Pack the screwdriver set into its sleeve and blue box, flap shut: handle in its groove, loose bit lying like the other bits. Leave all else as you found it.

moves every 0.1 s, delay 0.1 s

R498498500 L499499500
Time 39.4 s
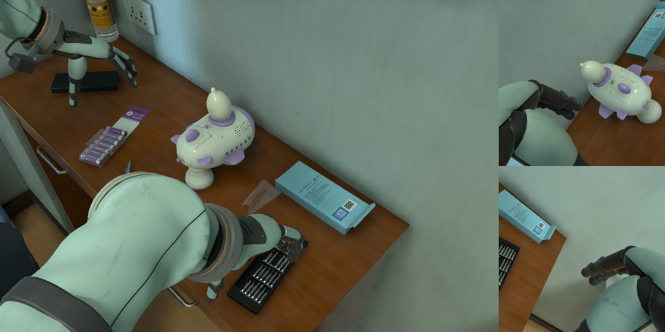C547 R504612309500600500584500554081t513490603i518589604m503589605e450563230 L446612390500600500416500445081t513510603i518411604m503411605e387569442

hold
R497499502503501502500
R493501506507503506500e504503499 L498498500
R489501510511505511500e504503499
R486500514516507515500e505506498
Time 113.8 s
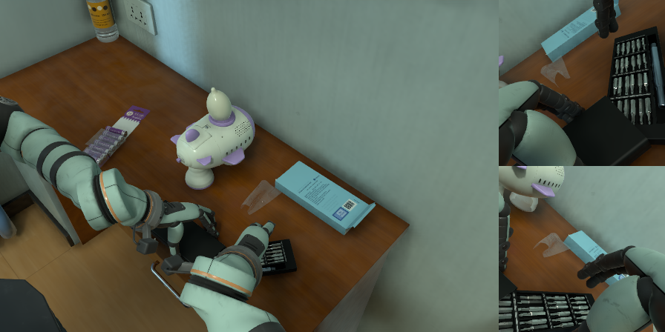C547 R503659343495596528552479583075t513495605i520583605m505583605e525611246 L480668354519596481430500429071t511501605i517419607m503418605e395629391

R499499501495486499500 L496499503i501492498e498496504
R499498501495486499500 L495499504500499500500t501501500m501497500e497495505
R500498501495486500500 L494498504i500497499
R500499500495487500500 L494498505m500500501
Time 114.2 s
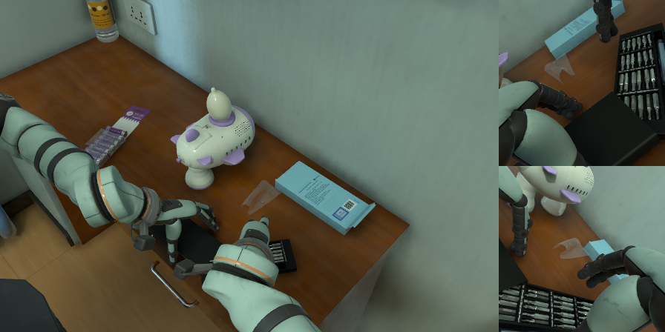C547 R503660344491598519533485593075t513495605i520583605m505583605e529602248 L478668356519596482430500429081t512506605i518411604m504411605e394628392

R499499500496487499500 L494499505i500501500m500503500
R499498501496486499500 L493499505500499500500i500503501
R499498501495486499500 L493499505i500503501m499503500
R499498501495487499500 L494499505
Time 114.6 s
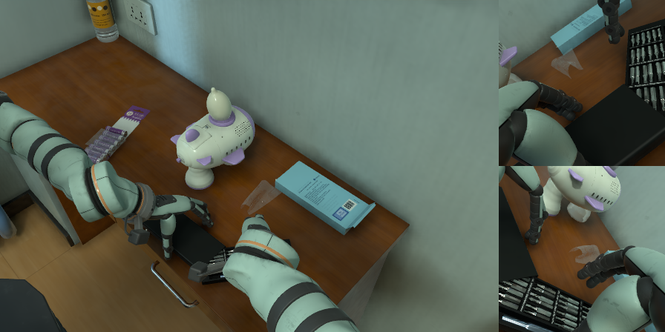C547 R503660344489599510512491599075t513495605i520583605m505583605e531593252 L476669358519596482431500428081t513506605i518413605m504413605e391626393

R499499501495487499500e499471520 L494498505t500501500
R499499501495487499500 L495498505500499500500
R499498501496490500500 L496499503
R499497500498494500500 L497499501
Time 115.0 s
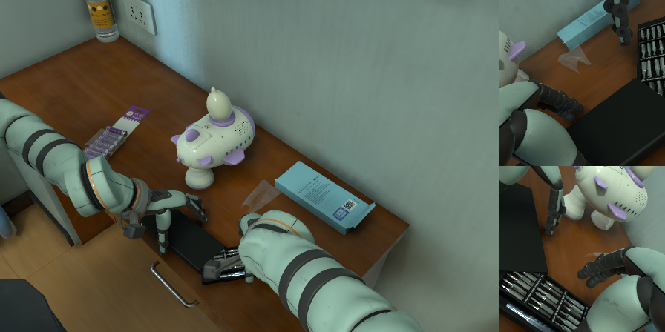C547 R503660345489599501493499600075t513495605i520583605m505583605e530581260 L474668361519596482431500427081t513507604i518414605m503414605e388625395

R499498499 L498499500
hold
hold
Lm500501500
hold
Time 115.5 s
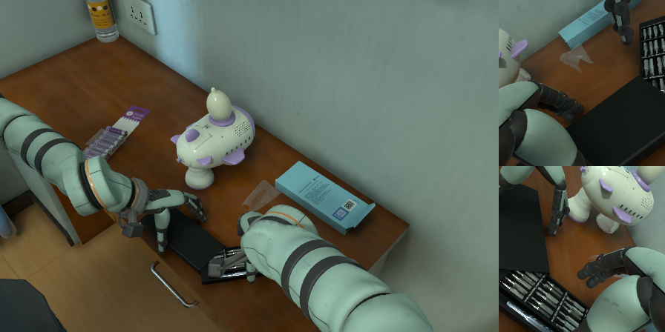C547 R503660345489599499489500599075t513495605i520583605m505583605e530578262 L473668361519596482431500427080t513507604i518414605m503414605e387625395

hold
L500499500
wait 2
R500504501500498500500 L500499499
R500509503500497500500 L500499498500499500500
R499513504500496500500
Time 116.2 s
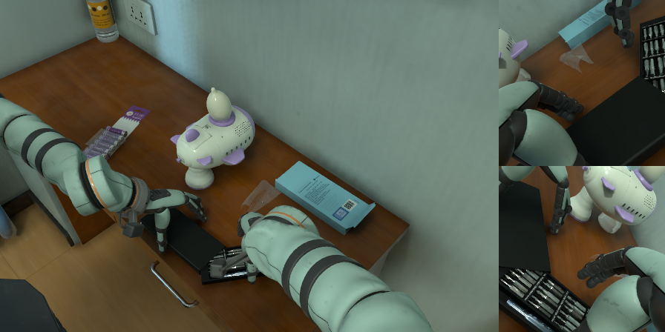C547 R503661345489599499488500599075t513495605i520583605m505583605e529578263 L473668361519596482431500427080t513507604i518414605m503415605e387625395

R499514504500496499500 L499499497500499500500
R499513502 Lm501500500
R499510500 L500499497500499500500
R499504499
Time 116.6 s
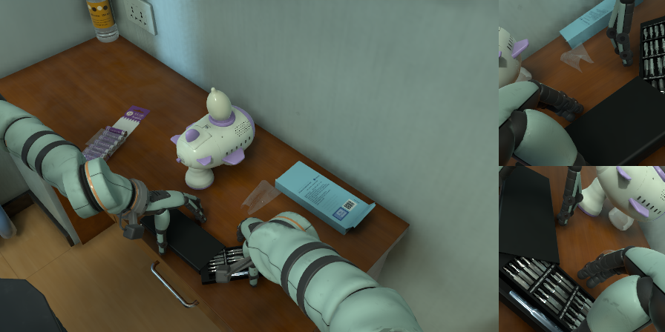C547 R503668347490599498483500599075t513495605i520583605m505583605e528582267 L473669361520597483433500426081t513507604i518414605m504414605e387626394

hold
hold
Rt500502500i500497500m500497500 Lt500497500i500502500m499503500
Rt500504500i500495500m500495500 Lt500494500i500504500m499505500
Rm500495500 Li500504500m499505500
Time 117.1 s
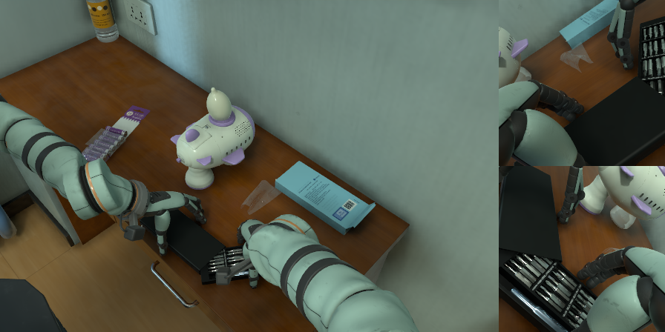C547 R503669347490599498483500599073t513496605i520581605m505582605e528583267 L473669360520596483433500426078t513505605i518416606m504415605e388626394

Rt500503500i500496500m500495500 Lt500495500i500504500m500506500
Rt500503500i500495500m500495500 Lt500495500i500504500m500506500
Rt500503500m500495500 Lt500495500i500504500m500506500
Ri500495500m500495500 Lt500495500i500504500m500505500
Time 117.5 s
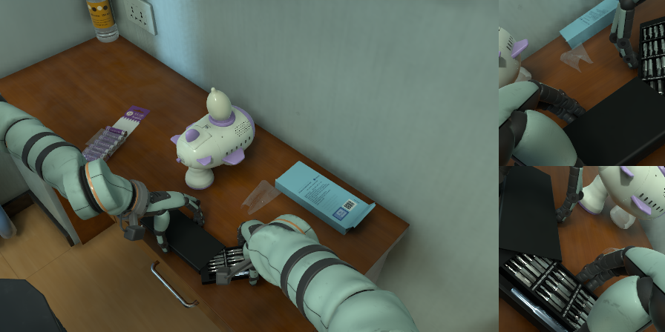C547 R503669347490599498483500599062t513500605i520575605m505575605e528583267 L473669360520597483433500426065t513499604i518421606m504421605e388626394

Rt500502500i500495500m500495500 Lt500499500i500504500m500505500
Rt500503500i500495500m500495500 Lt500497500i500501500m500501500
Rt500499500i499500500m500499500 Lt500491500i500503500m500502500
Rt500504500i499499500m500498500 Lt500485500i500506500m500503500
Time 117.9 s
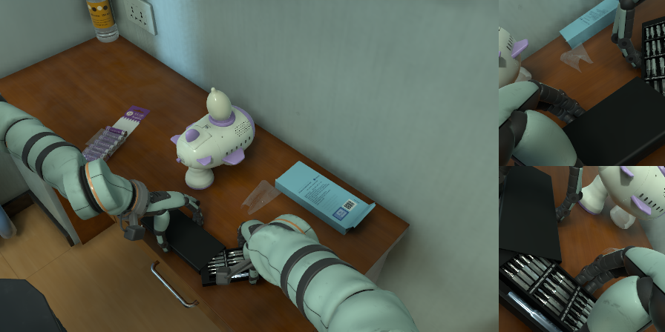C547 R503669347490599498483500599058t513501605i520571605m505571605e528583267 L473669360520597483433500426063t513498604i518423605m504423605e388626394

Rt500511500i499496500m500496499 Lt501484500i500508500m500504500
Rt500515500i500494500m500494499 Lt501484499i500510500m500507500
Ri500493500
Rt501514500i500492500m500492499
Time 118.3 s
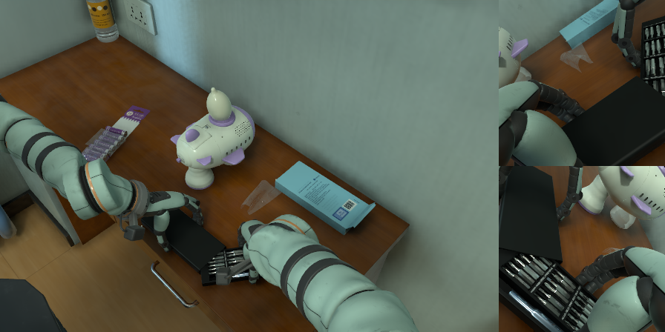C547 R503669347490599498483500599056t513503605i520572605m505571605e528583267 L473669360520597483433500426060t513496604i518424605m504423605e388626394

Lt501485500
hold
hold
R502498496
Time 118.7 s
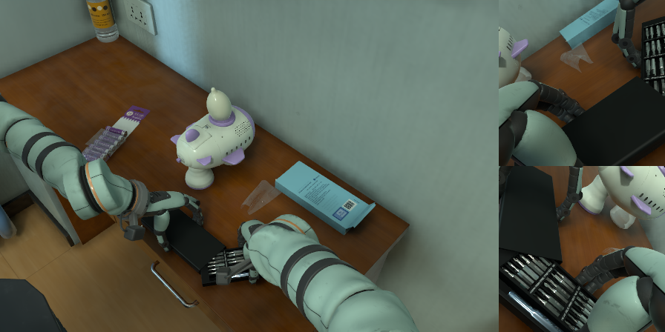C547 R503669347490599498484500599055t513503605i520571606m506571605e528583267 L473669360520597483433500426060t513496604i518424605m504423605e388626394

R507498492
R511498488
R513498485
R514498484
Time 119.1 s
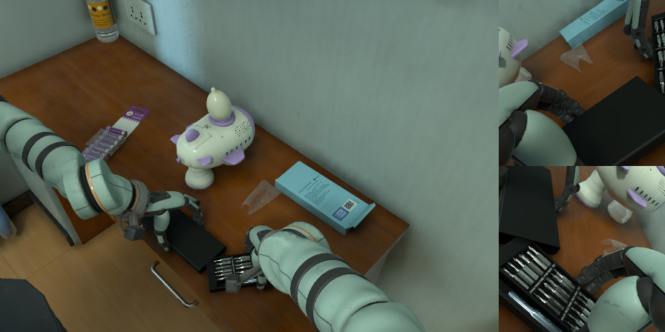C547 R507669343490599498484500599055t513503605i520571606m506571605e529583264 L473669360520597483433500426060t513496605i518424605m504423605e388626394

R514498485500501500500
R510498487500505500500e502493493
R504498489499509500500e501491497
R498498492499512500500
